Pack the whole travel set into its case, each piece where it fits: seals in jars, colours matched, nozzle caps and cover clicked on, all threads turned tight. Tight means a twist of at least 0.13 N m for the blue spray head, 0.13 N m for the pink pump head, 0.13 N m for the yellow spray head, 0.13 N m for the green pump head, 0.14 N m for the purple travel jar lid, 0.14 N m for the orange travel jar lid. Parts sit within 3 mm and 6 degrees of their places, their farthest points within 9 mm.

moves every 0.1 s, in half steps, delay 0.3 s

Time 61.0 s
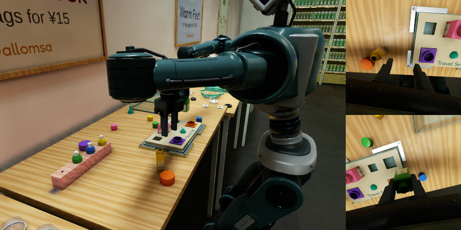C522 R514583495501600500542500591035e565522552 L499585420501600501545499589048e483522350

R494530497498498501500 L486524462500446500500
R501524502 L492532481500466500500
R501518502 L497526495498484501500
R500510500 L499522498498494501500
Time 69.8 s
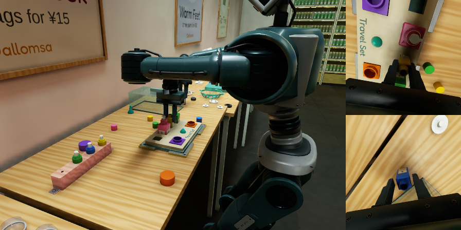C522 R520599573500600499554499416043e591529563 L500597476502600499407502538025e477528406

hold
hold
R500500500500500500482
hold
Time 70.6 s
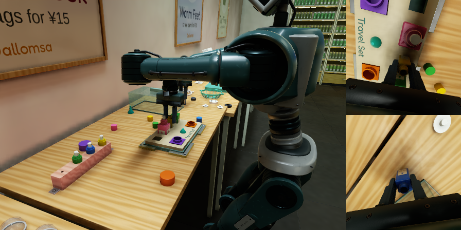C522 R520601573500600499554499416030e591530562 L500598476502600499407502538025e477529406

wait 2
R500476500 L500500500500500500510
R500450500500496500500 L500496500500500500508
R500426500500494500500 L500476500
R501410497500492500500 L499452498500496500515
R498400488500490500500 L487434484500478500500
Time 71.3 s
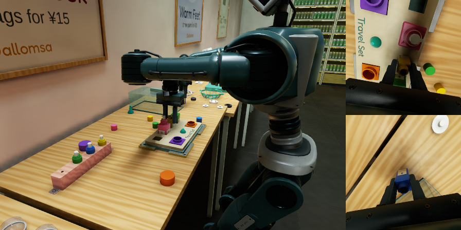C522 R519598573500600499554499416030e591529563 L500598476502600499407502538034e477529406

R494404476500488500500 L471432468500456500500
R488414452500488500500e489466497 L451454447500442500500
R483432432500490500500e481468494 L434480429500436500500
R479456416500490500500e476476493 L427492421501434502500
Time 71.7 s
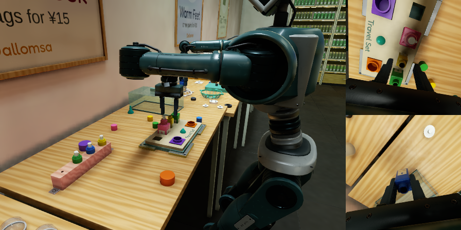C522 R519578571500600499560500420030e593523563 L498587473502600499404502527050e476524404

R478478405499490498500 L426494419501432502500
R478490401499490498500 L427494421500432500500
R478498401500490500500 L430494422498434501500
R477500399498490501500 L428494423498434501500
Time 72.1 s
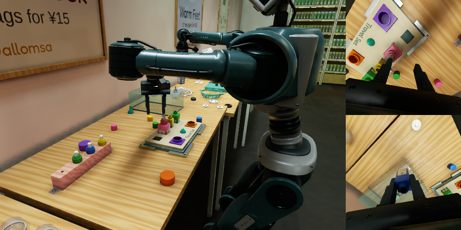C522 R515565555500600500566500425030e590517562 L484582458502600500403502478050e474520386

R475500400498490501500 L428494423499434503500e516494434
R476500402500488500500 L427494421499434503500e518494438
R478500401500488500500 L427492421500434500500e519498444
R477500399498490501500 L427494421500434500500e518500454
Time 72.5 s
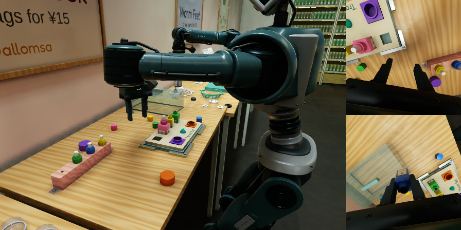C522 R510564533500600499572500430030e581515559 L468580441502600501426501432050e476520368

R475500400498490501500 L430494422498434501500
R476500402500490500500 L430492422499434503500
R476500402500490500500 L428492423499434503500
R475500400498490501500e442488448 L427494421498434501500
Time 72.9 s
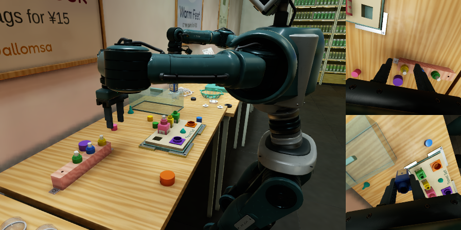C522 R504564511500600499577500437030e568514553 L451579423501600501469501405050e481520355

R477500399498490501500e443488442 L432498425498436501500
R478500401500490500500 L447516440498444501500
R477500399500488500500 L461534458498452501500
R476502402498488501500 L480538479498470501500
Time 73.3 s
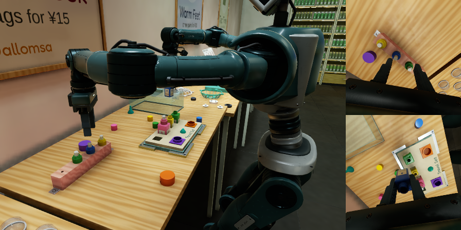C522 R498564489500600499582500443030e554512542 L436577406501600501520501402050e484520349

R477508403499490503500 L494530494499484503500
R479524407499490503500 L500524500
R480544413500490500500 L500520500
R482566434500490500500 L501512502
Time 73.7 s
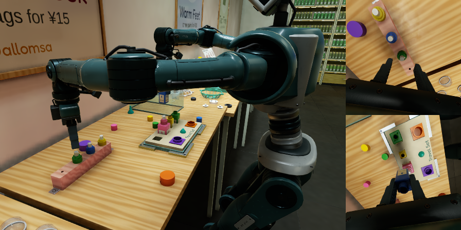C522 R493564467500600499587500450030e542512527 L428584398501600500549500413050e484522348

R488580454498490501500
R494578476498490501500
R497568490498492501500
R498548496
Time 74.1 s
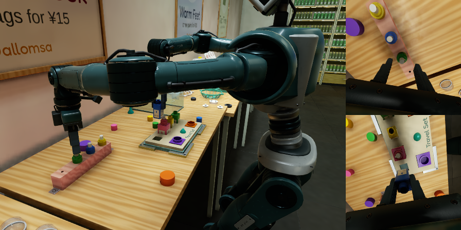C522 R489576450500600499590500457030e534516511 L429587398500600500550500414050e484524348

R500530500501498502500
R500522500
R502518499
R500510500
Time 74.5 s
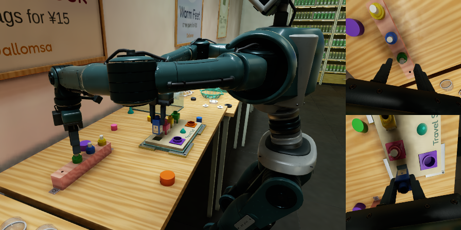C522 R488589447499600498592500461030e532524508 L429587398500600500550500414050e484524348

hold
hold
hold
R500500500 L500502500500500500490
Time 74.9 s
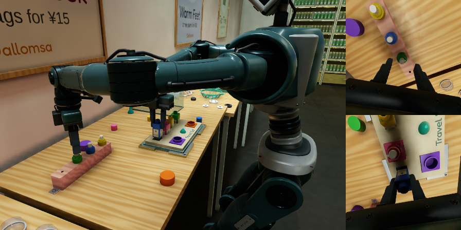C522 R488592447499600499592501461030e532526507 L429587398500600500550500413050e484524348

R499504503501500497500 L499506503
R497506504 L497510504
R497508504501498497500 L497512504
R498508501 L499512503
R498508501 L501510502
R500508500 L500510500
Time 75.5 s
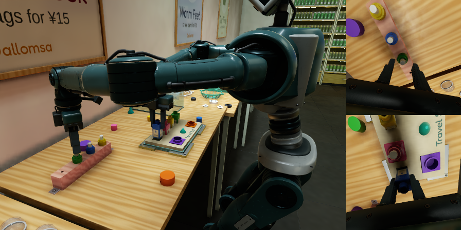C522 R488593448500600499592499462030e532527507 L428588399500600500550500413040e484524349

R500508500 L500512500
R500508500 L500512500
R500508500 L500512500
R500508500 L500512500e497498504
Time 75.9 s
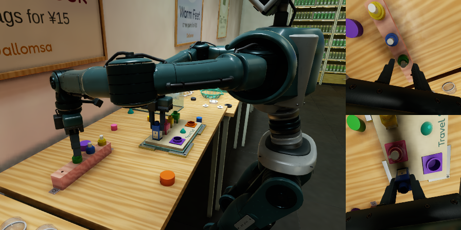C522 R488595448501600499593499462030e532528506 L428591399500600500550500414040e483525349

R500510500 L500512500e496498505
R500508500 L500510500e500500500
R500508500 L500510500
R500506500 L500510500
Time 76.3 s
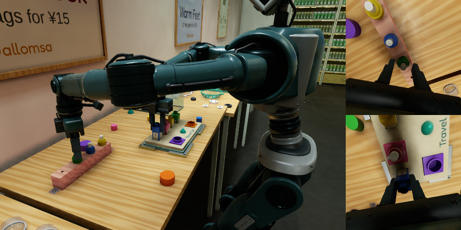C522 R488596448501600499593499462030e532528506 L428594399500600500550500414040e483525350

R500508500 L500512500
R500508500 L500512500
R500508500 L500510500
L500506500
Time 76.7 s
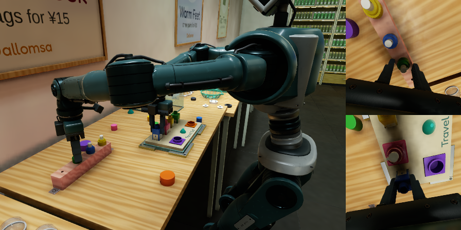C522 R488598448501600499593499462030e532529506 L428596399500600500550500414040e483526350

hold
hold
L500500500500500500483
hold
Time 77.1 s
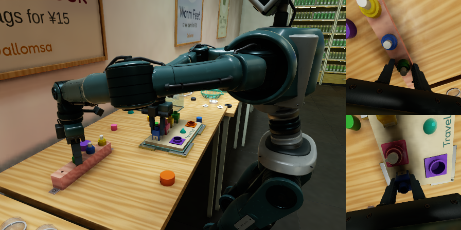C522 R488600448501600499593499462030e532530506 L428598399500600500550500414040e483527350

hold
hold
hold
L500500500500500500495
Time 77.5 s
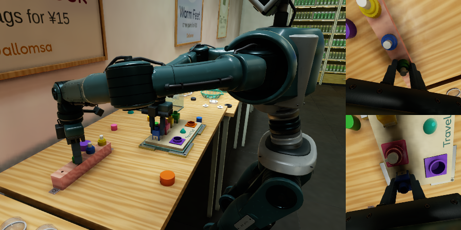C522 R488600448501600499593499462030e532530506 L428598399500600500550500414028e483527350

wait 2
R500500500500500500510 L500476500
R500496500500500500508 L501450502500498500500
R500474500 L504426507500496500500
R501450502 L512416514499496498500
R507426508 L532430537
R516416521502500499508 L551456561500496500500
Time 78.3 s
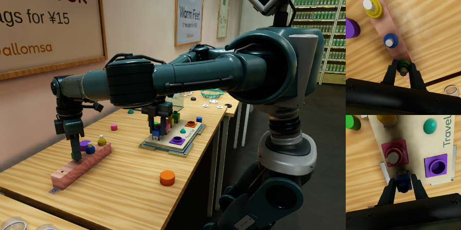C522 R488599448501600499593499462038e532530506 L428593399499600500551500414027e483525350

R534434545 L561476574500496500500
R552464570 L565486576500496500500e488488525
R561490583 L566490580502496499500e487486530
R565506585 L566490580502496499500e485488535
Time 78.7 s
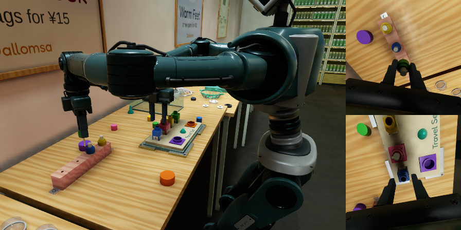C522 R489584450501600500593499462038e533522510 L435578407500600500553500415027e483520350

R565514585 L565490578e484492541
R565514585 L565490578500498500500e483490548
R566514587 L567492577500496500500e484488554
R565514585 L565490578502496499500
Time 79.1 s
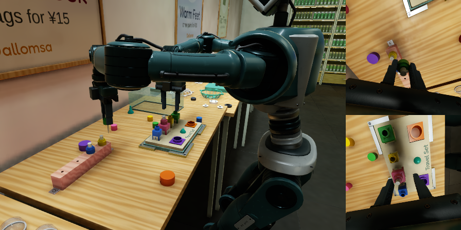C522 R502580467501600500593499462046e542519529 L450575424500600500556500417027e481518356

R565514585500500500500 L565490578502496499500
R564512584 L565490578
R565512585 L565492578500496500500
R565514585e606500549 L565490578
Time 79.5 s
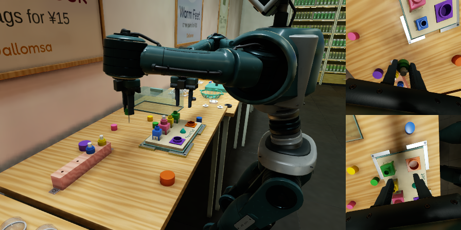C522 R517583486501600500593499462046e558520547 L465573442500600500558500418027e477516368

R564514584 L565490578502496499500
R565512585 L566490580
R565512585 L565490578502498499500
R563512586 L565490578500496500500
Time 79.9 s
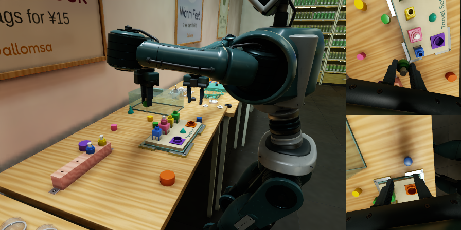C522 R531586504500600499593499462046e580521559 L479571459501600499560499420027e475514385

R565512585 L565492578500496500500
R565512585 L564496575502496499500
R565512585 L549516556
R565512585 L531536536
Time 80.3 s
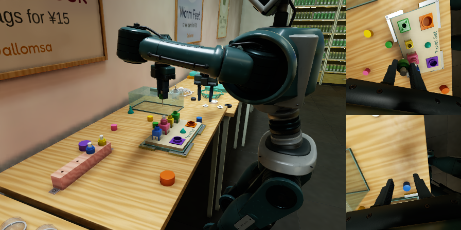C522 R546589523500600499593499462046e607523564 L494569476501600499562499421027e477512404

R562512585 L514536517e508510523
R560516581 L506528506
R548530563 L501522502
R532544542 L499520498
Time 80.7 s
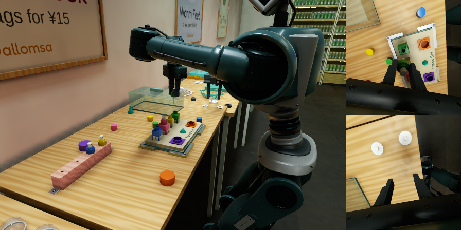C522 R561591542500600499593499462046e632525560 L505572489502600500563499423027e482513418

R517542523 L497512499500498500500
R506532506
R500524500
R499520498
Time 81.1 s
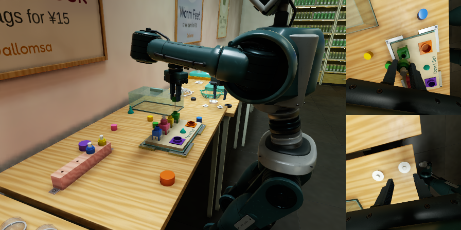C522 R572598555501600499593499462046e643526555 L506578490502600500563499423027e482515419

R498512501
hold
hold
hold
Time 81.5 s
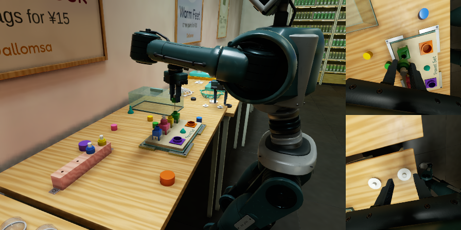C522 R572604556501600499593499462046e643526555 L506578490502600500564499423027e482515419

R503508501500500500478 L503512501500492500500
R507518501 L505524502500484500500
R505522502 L504530500501480502500
R504520503500500500472 L502530499503480501500
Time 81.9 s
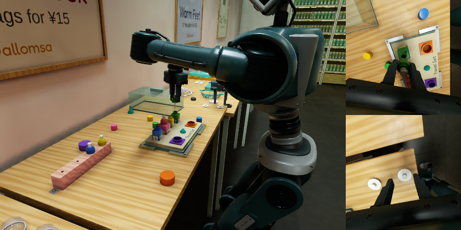C522 R572604557501600500593499462046e642526556 L506578490502600500565499424027e482515419

L500530500502480499500
L500530500500480500500
L501528502500480500500
L500526500500490500500
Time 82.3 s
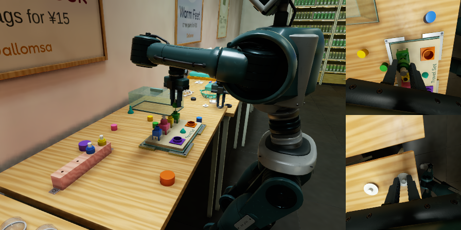C522 R573609557501600499593499462013e642526556 L506585490501600501575500434027e482518419

L500516500500536500500
L500506500500586500500
R500502500 L500506500500608500500
L500506500501612502500
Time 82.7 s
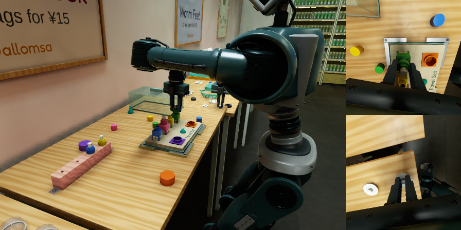C522 R573609557501600500593499462010e642526556 L506590490501600501580499439027e482521420

L500506500503610501500
L500506500502612499500
L501504502500612500500
L501504502500612500500
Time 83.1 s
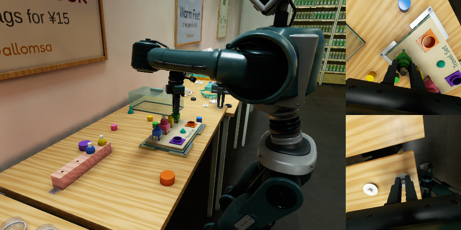C522 R573609557501600500593499462010e642526556 L507590490501600501513501401027e482522420

L501504502502612499500
L501504502502612499500
L501504502503612501500
L502504504503612501500
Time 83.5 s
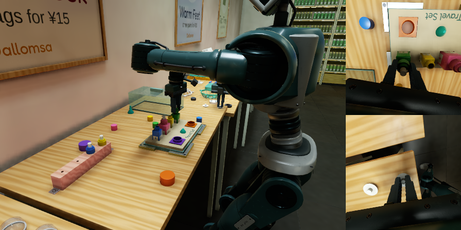C522 R573609557501600500593499462010e642526556 L506591490501600500436501423027e482523420

L502504504500612500500
L502504504500612500500
L504506503502612499500
L503506501502612499500
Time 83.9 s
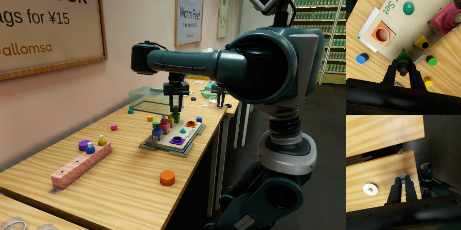C522 R573609557501600500593499462010e642526556 L506591490501600501400501497027e482524419

L503506501500612500500
L503506501500610500500
L501506502500612500500
L501506502500612500500
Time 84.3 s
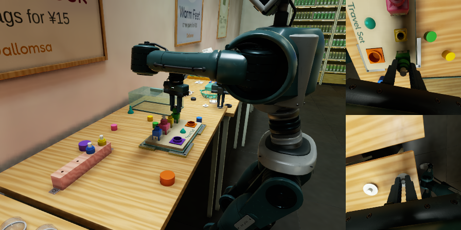C522 R573609557501600500593499462010e642526556 L506591490501600501431500572027e482524419

L503506501500610500500
L503506501500612500500
L503506501500614500500
L503506501500612500500
